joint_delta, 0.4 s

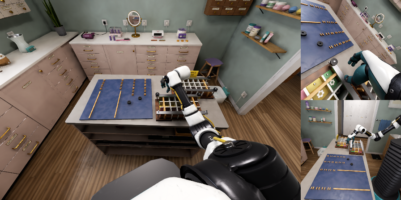R joints 23 29 96 27 -80 4, 544 -395 139, 2 -1 -100, 100 -2 2, 38, tips 15 20 125, 24 73 125, 6 74 125, -10 40 66, -22 39 60. Torso joints 433. Base. Head -26 48. Camera 64 -39 674, 60 -29 -75, -44 -90 0

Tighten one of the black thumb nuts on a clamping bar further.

R539521455679481264501t500500500i500501500r500500500l500500500 B500500500
